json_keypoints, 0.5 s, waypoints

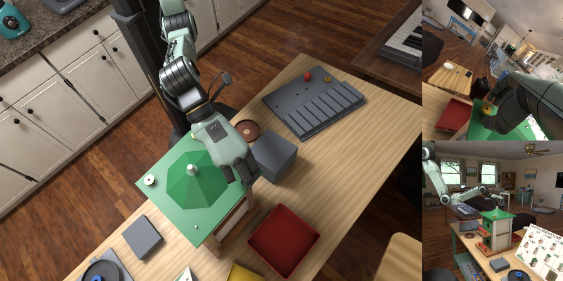R 598 -377 348, 23 -9 -97, 90 -36 25, 36, tips 19 28 149, 31 83 150, 9 83 150, -13 49 80. Base. Camera 770 -559 915, -43 31 -85, 78 60 -18
{"arm": {"points": [570.1, -366.5, 464.2, 573.1, -367.5, 341.1, 623.2, -387.5, 355.1], "thumb": [19.4, 28.4, 148.6], "index": [31.1, 82.9, 150.2], "middle": [8.6, 83.4, 149.9], "ring": [-13.4, 48.5, 79.6]}, "base": [0.0, 0.0, 0.000]}

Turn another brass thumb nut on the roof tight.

{"arm": {"points": [585.3, -379.5, 463.8, 578.4, -381.4, 341.4, 626.7, -370.0, 348.8], "thumb": [19.5, 31.2, 148.6], "index": [31.1, 80.3, 150.2], "middle": [8.1, 80.6, 149.9], "ring": [-13.3, 48.5, 80.6]}}
